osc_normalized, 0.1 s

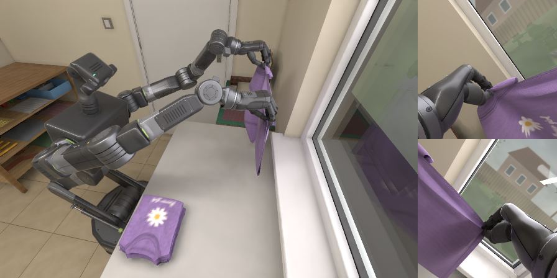R 768 47 397, 54 20 -82, 77 29 57, 0, tips 15 38 125, 21 49 125, 5 50 126, -12 46 122, -27 49 110. L 731 344 458, 63 16 -76, -74 -19 -65, 0, tips 17 -38 124, 22 -51 126, 7 -48 124, -12 -47 122, -28 -49 109. Base. Camera 726 -498 749, -21 72 -66, 96 28 1

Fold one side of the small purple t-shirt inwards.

[0.000, 0.000, 0.000, 0.000, 0.000, 0.000, 1.00, 0.000, 0.000, 0.000, 0.000, 0.000, 0.000, 0.000, 0.000, 0.000, 0.000, 0.000, 0.000, 0.000, 0.000, 0.000, 0.000, 0.000, 0.000, 0.000, 0.000, 0.000, 1.00, 0.000, 0.000, 0.000, 0.000, 0.000, 0.000, 0.000, 0.000, 0.000, 0.000, 0.000, 0.000, 0.000, 0.000, 0.000, 0.000, 0.000, 0.000]
